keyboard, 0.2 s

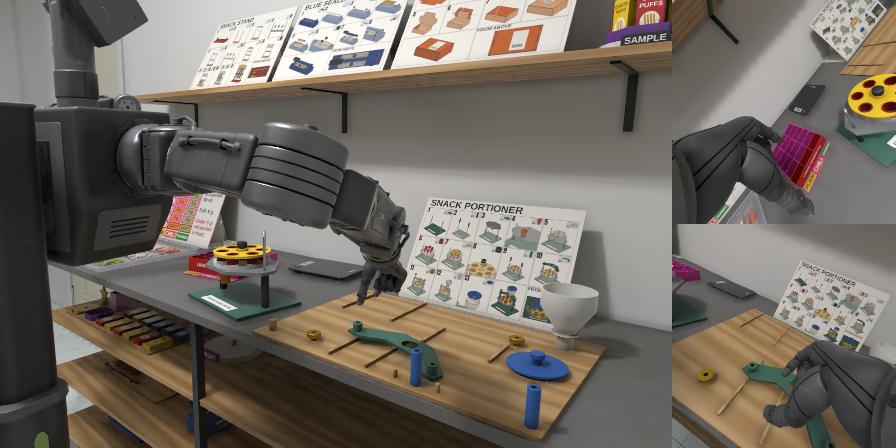R 65 282 888, -29 93 23, 58 -2 81, 27, tips 12 12 104, 12 67 105, 5 36 63, -9 34 55, -18 33 50. L -471 89 1388, 0 100 0, -81 0 -59, 54, tips 13 6 104, 12 -85 105, 5 -36 62, -8 -34 55, -18 -32 50. Base. Camera 420, 0 16 99, 100 -1 0

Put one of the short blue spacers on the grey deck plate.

R> d29 f13 s34 i1 e2 j2 x1
